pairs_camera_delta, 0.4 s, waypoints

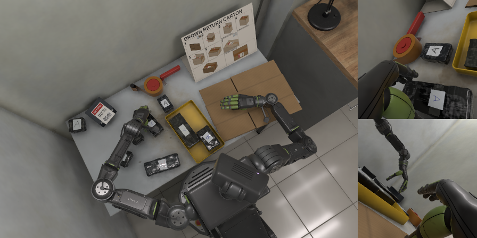R 264 -61 1474, -80 15 59, -60 -6 -80, 96, tips 15 -14 121, 21 106 124, 4 106 125, -13 107 122, -28 104 102. L -168 8 1463, 7 30 95, -13 95 -29, 93, tips 15 7 124, 21 -100 126, 4 -101 126, -12 -102 122, -28 -101 104. Base. Camera 1482, -6 -28 -96

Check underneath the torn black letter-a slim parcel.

R: position x=+0 y=+0 z=+1 rotation rx=+0.0 ry=-0.3 rz=+0.1 thumb thumb_x=+0 thumb_y=-1 thumb_z=+0 | L: position x=+47 y=-65 z=+17 rotation rx=+1.8 ry=+7.4 rz=+24.8 grip=+1 thumb thumb_x=+0 thumb_y=+1 thumb_z=+0 index index_x=+0 index_y=-3 index_z=+0 middle middle_x=+0 middle_y=+0 middle_z=+0 ring ring_x=+0 ring_y=+0 ring_z=+0 little little_x=+0 little_y=-1 little_z=+0 | base forward=+0 left=+0 turn_left=+0.0
